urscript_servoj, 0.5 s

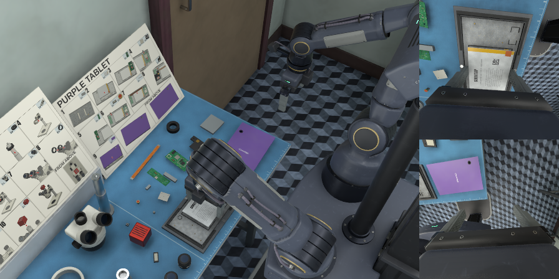R joints 1 -1 6 122 -23 62 17, 322 -239 1012, 0 0 -100, 0 -100 0, 110. L joints -3 38 8 120 -46 36 -40, 382 142 840, -1 0 -100, -100 0 1, 92. Torso joints 513. Base. Camera -15 768 2161, 31 -51 -80, -84 -55 2
servoj([0.0211, -0.0127, 0.1124, 2.1346, -0.3939, 1.0871, 0.2890]) # right
rq_move(0) # right
servoj([-0.0477, 0.6608, 0.1476, 2.0894, -0.7985, 0.6216, -0.6960]) # left
rq_move(41) # left
set_torso([0.513])
set_base([0.000, 0.000, 0.0000])

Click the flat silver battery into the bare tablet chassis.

servoj([0.0210, -0.0136, 0.1125, 2.1354, -0.3943, 1.0869, 0.2893]) # right
servoj([-0.0546, 0.6795, 0.1330, 2.0894, -0.8166, 0.6029, -0.6794]) # left
rq_move(55) # left
set_base([0.000, 0.000, -0.0001])
